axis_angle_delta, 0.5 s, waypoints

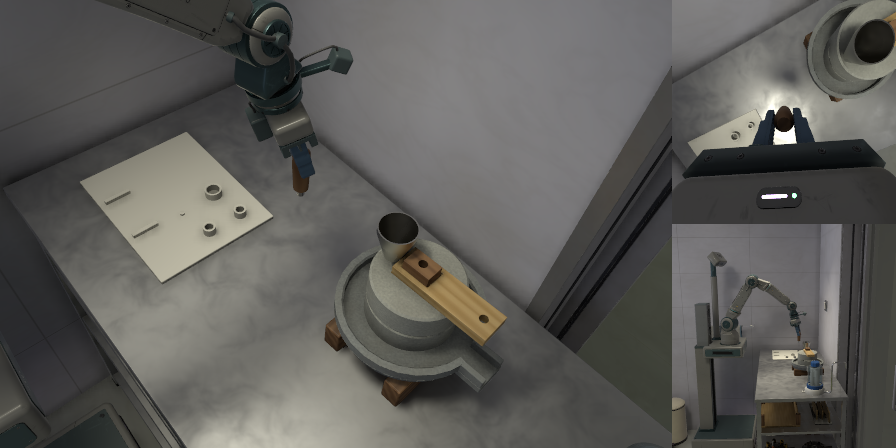R 605 -66 239, 25 -10 -96, -34 -94 1, 25. Base. Camera 235 -525 807, 45 46 -77, 76 -64 6

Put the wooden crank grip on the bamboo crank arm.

position: 3.0 -17.3 8.5; rotation: -0.71 -0.33 -0.63 0.1; gripper: 0.0
base: 0.0 0.0 0.0
